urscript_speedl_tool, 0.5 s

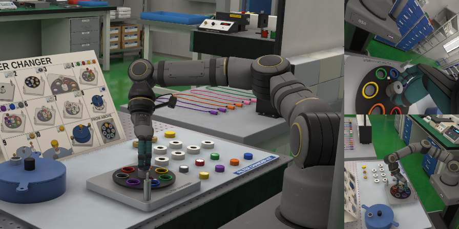R -47 457 1275, -1 100 0, 3 0 -100, 33, tips 13 16 105, 20 62 105, 5 63 105. Base. Camera 537, 1 26 97, 100 -4 0

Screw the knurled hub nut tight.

speedl(in_tool([-0.001, 0.000, 0.001, 0.00, 0.00, -0.13]), a=5)
rq_move(192)
set_thumb([0.000, 0.003, -0.001])
set_index([-0.001, -0.008, 0.000])
set_middle([0.000, -0.011, 0.001])
set_base([0.000, 0.000, 0.000])
